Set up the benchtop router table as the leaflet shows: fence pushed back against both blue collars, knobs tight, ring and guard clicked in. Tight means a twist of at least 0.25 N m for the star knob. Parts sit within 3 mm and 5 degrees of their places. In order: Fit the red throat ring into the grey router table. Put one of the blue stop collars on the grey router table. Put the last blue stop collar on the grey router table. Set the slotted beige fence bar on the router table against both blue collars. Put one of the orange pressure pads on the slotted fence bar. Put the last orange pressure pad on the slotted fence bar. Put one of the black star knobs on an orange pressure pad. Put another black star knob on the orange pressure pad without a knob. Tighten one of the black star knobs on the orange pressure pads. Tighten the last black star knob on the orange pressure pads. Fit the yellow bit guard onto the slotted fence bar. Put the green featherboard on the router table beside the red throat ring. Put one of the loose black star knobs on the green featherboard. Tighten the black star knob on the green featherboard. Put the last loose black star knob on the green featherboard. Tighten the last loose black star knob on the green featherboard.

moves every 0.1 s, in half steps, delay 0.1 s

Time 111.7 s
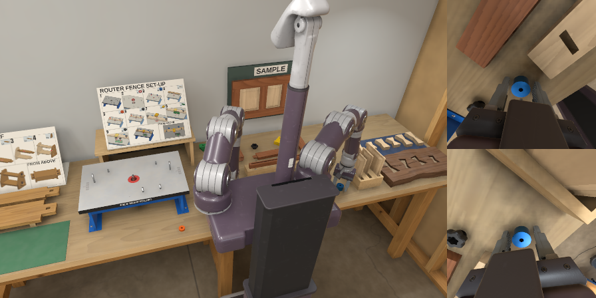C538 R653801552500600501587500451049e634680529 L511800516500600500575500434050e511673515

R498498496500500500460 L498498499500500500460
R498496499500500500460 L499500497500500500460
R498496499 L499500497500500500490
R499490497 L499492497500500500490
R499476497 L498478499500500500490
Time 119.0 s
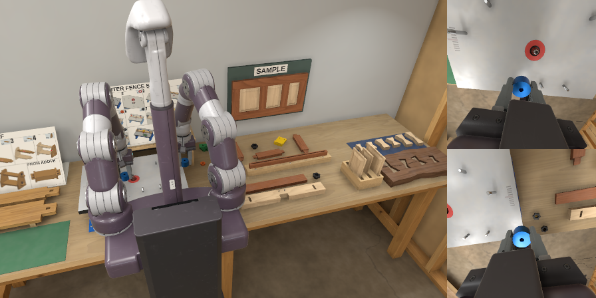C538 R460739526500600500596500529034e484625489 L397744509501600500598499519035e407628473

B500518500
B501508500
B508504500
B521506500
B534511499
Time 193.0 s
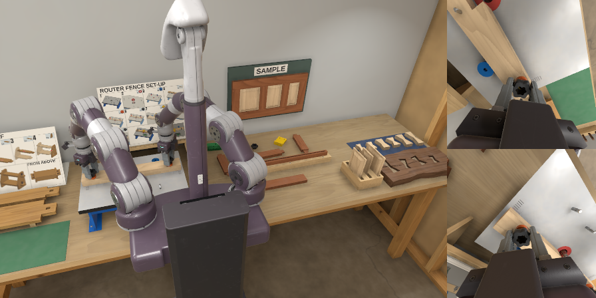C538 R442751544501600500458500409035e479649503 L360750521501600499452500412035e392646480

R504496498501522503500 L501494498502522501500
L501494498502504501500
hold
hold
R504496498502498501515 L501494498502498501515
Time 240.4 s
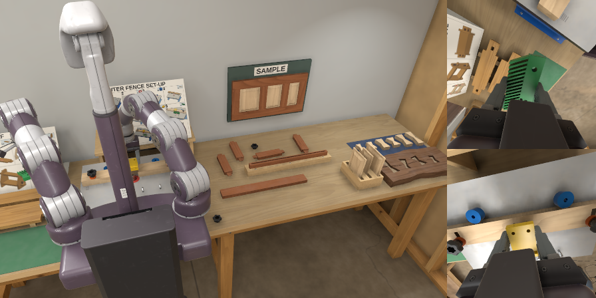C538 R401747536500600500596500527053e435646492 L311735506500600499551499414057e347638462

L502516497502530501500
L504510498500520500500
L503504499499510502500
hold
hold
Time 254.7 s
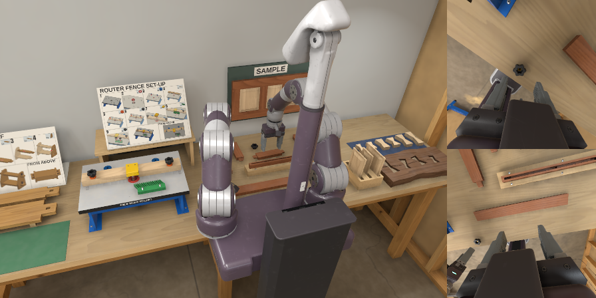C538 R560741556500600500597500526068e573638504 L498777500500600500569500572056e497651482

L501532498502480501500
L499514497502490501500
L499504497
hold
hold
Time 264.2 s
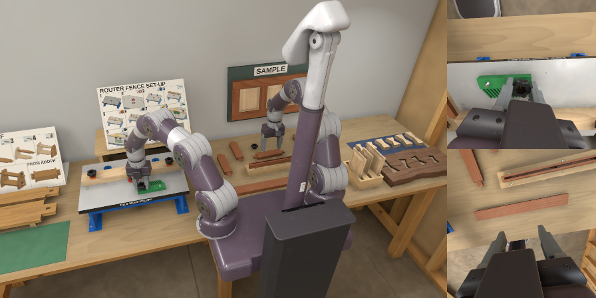C538 R560741556500600500597500526068e573638504 L417755506501600500400501506035e452650469

L502502497499606502500
L502502497499606502500
L502502497499606502500
L502502497499606502500
L502502497499606502500
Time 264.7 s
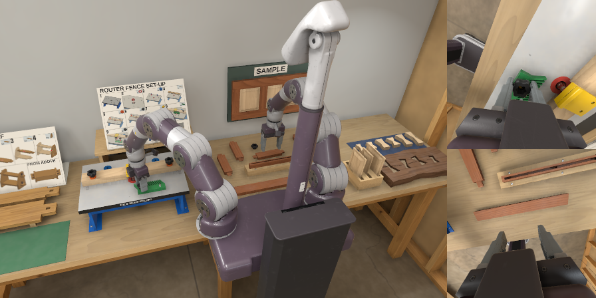C538 R560741556500600500597500526068e573638504 L417755506501600500450500587035e452650469

L502502497499608502500
L502502497499608502500
L502502497499606502500
L502502497499606502500
L502502497499606502500
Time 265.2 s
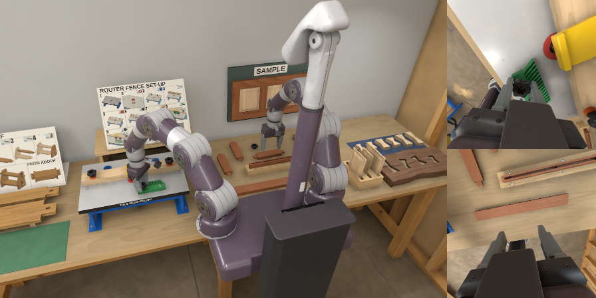C538 R560741556500600500597500526068e573638504 L417755506501600500546500589035e452650469

L502502497499606502500
L502502497499608502500
L502502497499608502500
L502502497499606502500
L502502497499606502500
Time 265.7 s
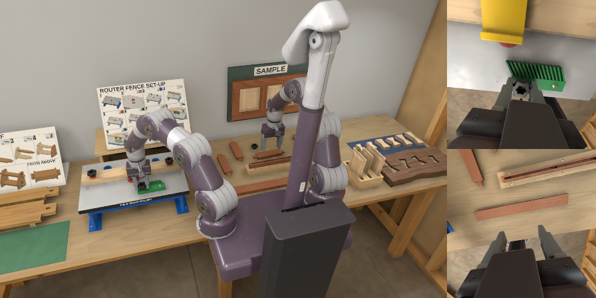C538 R560741556500600500597500526068e573638504 L417755506501600500600499510035e452650469

L502502497499606502500
L500502496499606502500
L500502496499608502500
L500502496499608502500
L500502496500606500500
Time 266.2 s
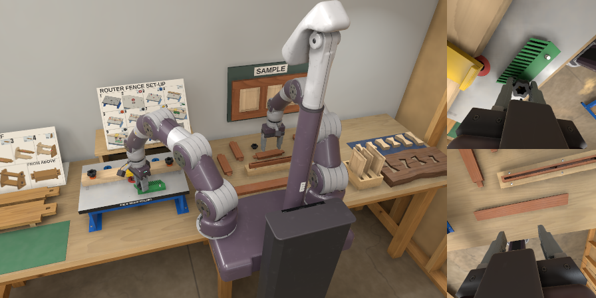C538 R560741556500600500597500526068e573638504 L417755506501600500562499422035e452650469

L500502496500606500500
L500502496499606502500
L502500497499606502500
L501500498500600500500
L501500498500564500500
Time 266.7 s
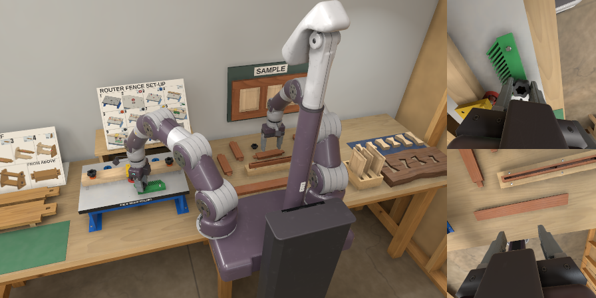C538 R560741556500600500597500526068e573638504 L417755506501600500469500405035e452650469

hold
hold
hold
L501500498500500500515
hold
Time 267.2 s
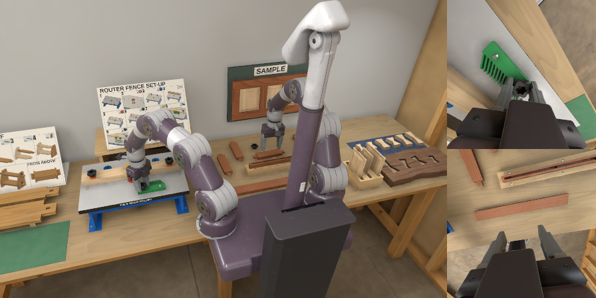C538 R560741556500600500597500526068e573638504 L417755506501600500444500417035e452650469

hold
L501498498
L502498497502476501500
L502498497502434501500
L501498498500404500500
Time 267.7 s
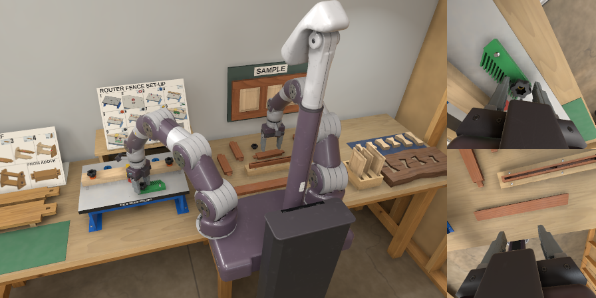C538 R560741556500600500597500526068e573638504 L417756506501600500456500410050e452650469

L501498498500394500500
L503498499500394500500
L503498499500394500500
L501498498500394500500
L502496497500394500500
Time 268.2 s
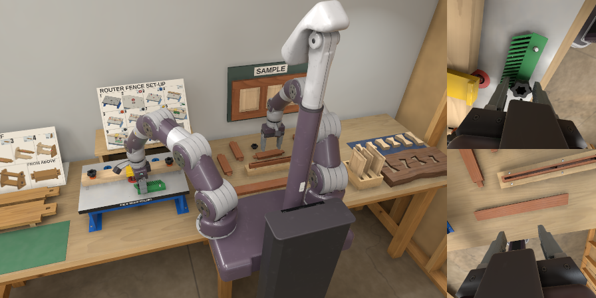C538 R560741556500600500597500526068e573638504 L417756506501600500551500414050e452650469

L502496497500394500500
L503498499500394500500
L503498499500392500500
L501498498500392500500
L501498498502394501500
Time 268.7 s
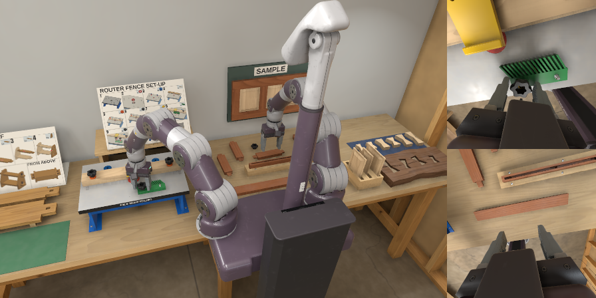C538 R560741556500600500597500526068e573638504 L417756506501600500600499497050e452650469

L501498498502394501500
L504498498500394500500
L504498498500394500500
L501498498500394500500
L501498498503394499500
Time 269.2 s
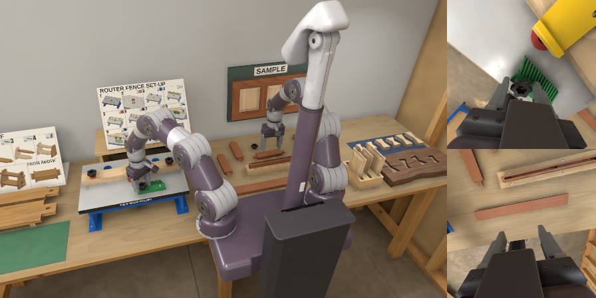C538 R560741556500600500597500526068e573638504 L417756506500600499556500583050e452650469

L501498498502394501500
L501498498500394500500
L503498499500394500500
L503498499502394501500
L501496498502394501500
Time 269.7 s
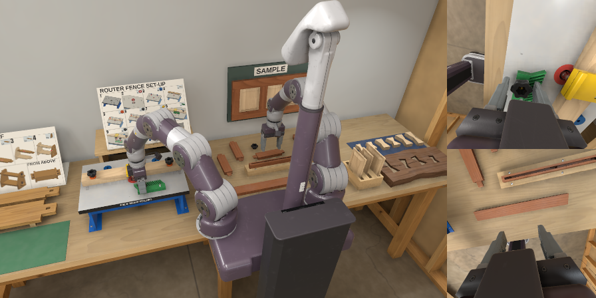C538 R560741556500600500597500526068e573638504 L417756506500600499460501592050e452651469

L502496497502394501500
L501498498502394501500
L503498499500394500500
L503498499501418498500
L501498498502460501500
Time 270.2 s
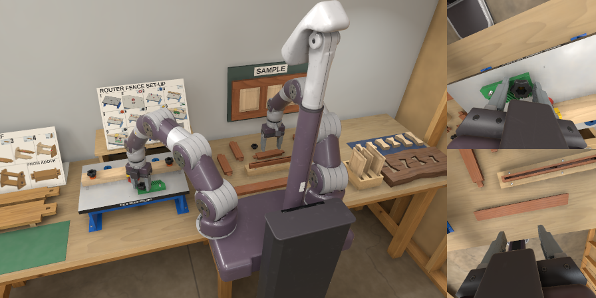C538 R560741556500600500597500526068e573638504 L417756506501600499402501517050e452650469

hold
L504498498500500500500
L504498498500502500476
hold
L501498498500500500500
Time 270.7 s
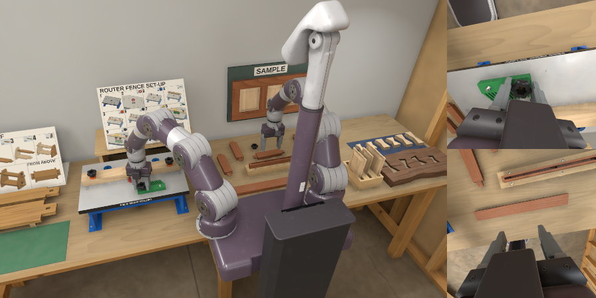C538 R560741556500600500597500526068e573638504 L417756506500600500400500508036e452650469

hold
L501498498500524500500
L501498498500566500500
L503498499500596500500
L503498499498606499500
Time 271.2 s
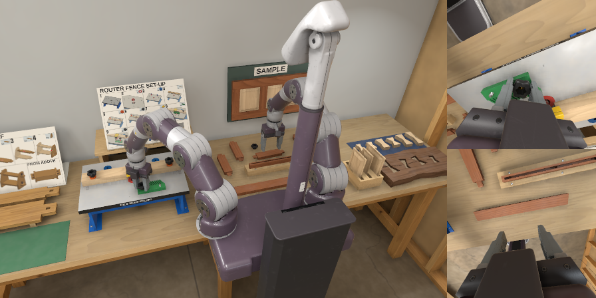C538 R560741556500600500597500526068e573638504 L417756506500600500408500539035e452650469

L504498498498606499500
L504498498499606502500
L504498498499608502500
L504498498497608501500
L504498498497606501500
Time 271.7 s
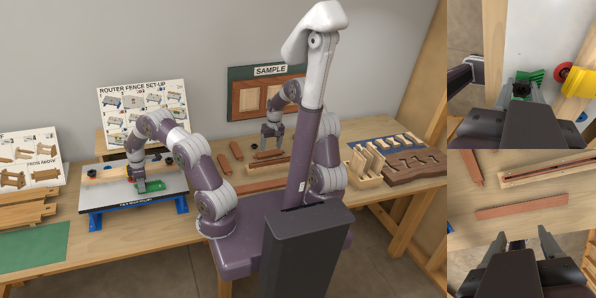C538 R560741556500600500597500526068e573638504 L417756506501600500484500599035e452650469

L504498498499606502500
L502498497499606502500
L503496495499606502500
L503496495499606502500
L503496495499606502500
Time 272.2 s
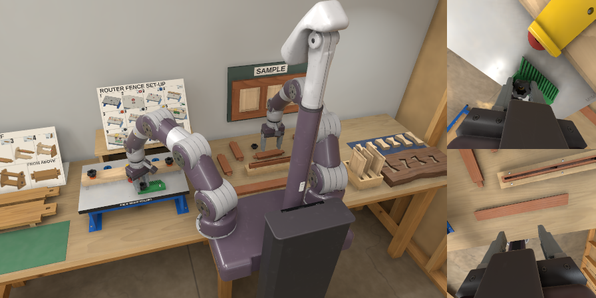C538 R560741556500600500597500526068e573638504 L417756506501600500575499566035e451650469

L503496495499606502500
L503496495499608502500
L503496495499608502500
L502496497499606502500
L500496496501606503500
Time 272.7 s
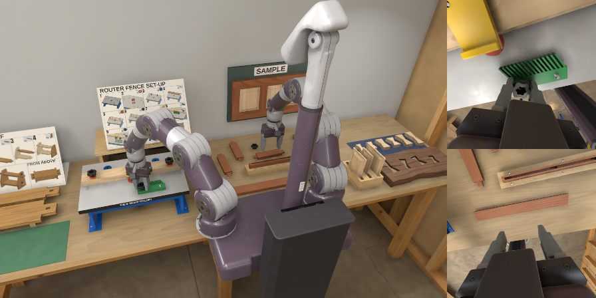C538 R560741556500600500597500526068e573638504 L417756506501600500596499472035e451650469

L500496496501606503500
L500496496501606503500
L500496496501606503500
L500496496501606503500
L500496496501608503500
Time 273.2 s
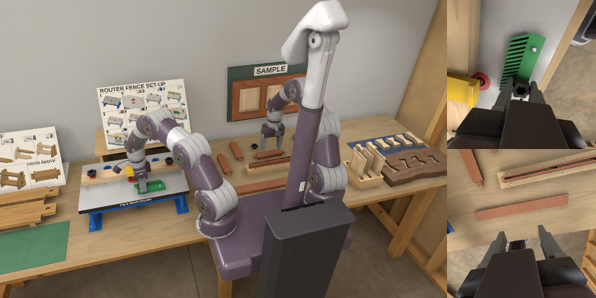C538 R560741556500600500597500526068e573638504 L417756506501600499528499404035e451650469

L499496497502608501500
L499496497500606500500
L499496497502582501500
L499496497502540501500
hold
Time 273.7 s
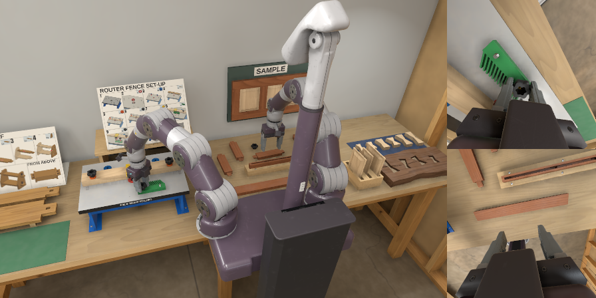C538 R560741556500600500597500526068e573638504 L417756506501600500445500417035e451650469

hold
L501496498500500500515
hold
hold
hold
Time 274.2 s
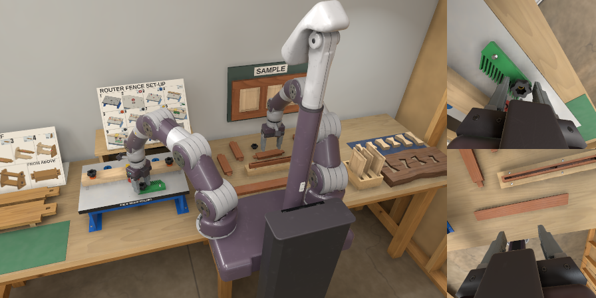C538 R560741556500600500597500526068e573638504 L417756506501600499443500418050e451650469

L501498498502492501500
L501498498502454501500
L501498498500414500500
L504498498500396500500
L504498498500394500500
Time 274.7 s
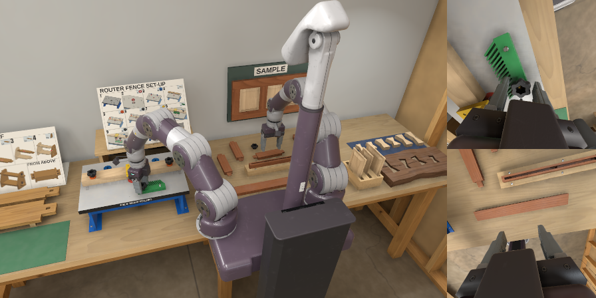C538 R560741556500600500597500526068e573638504 L417756506501600500483500401050e451650469

L501496498500394500500
L501498498500394500500
L501498498500394500500
L503498499500394500500
L503498499500394500500
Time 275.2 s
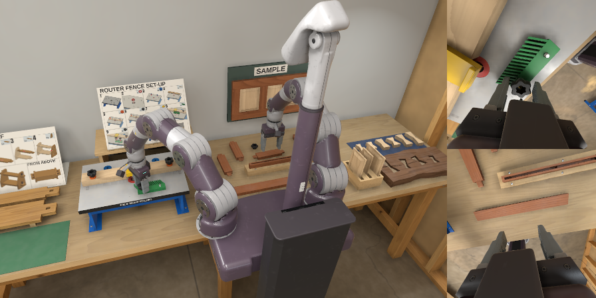C538 R560741556500600500597500526068e573638504 L417756506501600500574499433050e451650469

L502498497502394501500
L502498497502394501500
L501496498500394500500
L503498499500394500500
L503498499500394500500
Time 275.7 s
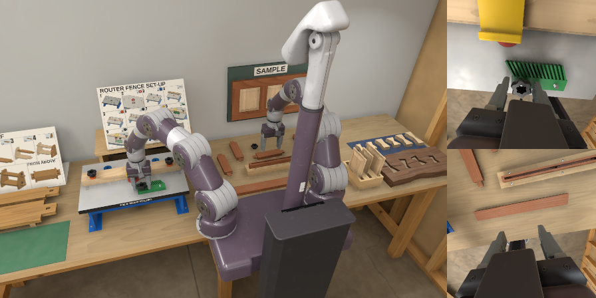C538 R560741556500600500597500526068e573638504 L417756506500600500596500527050e452650469

L501498498501394498500
L501498498503394499500
L502498497502394501500
L504496498500394500500
L503496499500394500500
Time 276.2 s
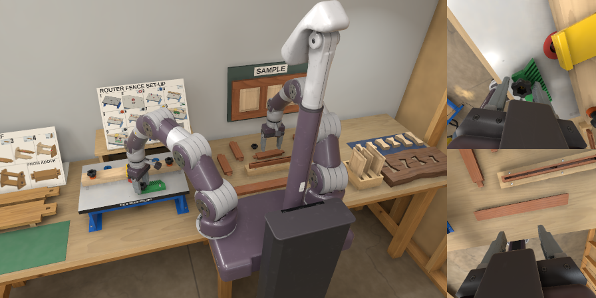C538 R560741556500600500597500526068e573638504 L417756506500600500529500596050e452650469

L501498498500392500500
L501498498502392501500
L501498498502394501500
L503498499502394501500
L504498498500394500500
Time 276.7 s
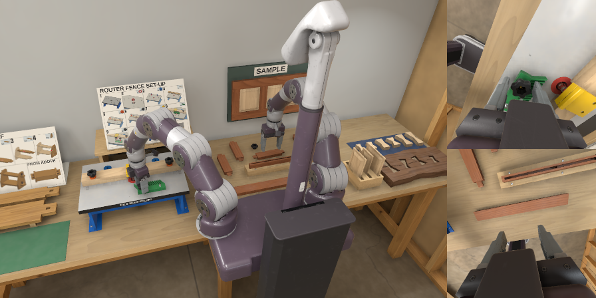C538 R560741556500600500597500526068e573638504 L417756506500600500434501575050e452650469

L502498497500394500500
L501498498502402501500
L501498498502438501500
hold
hold
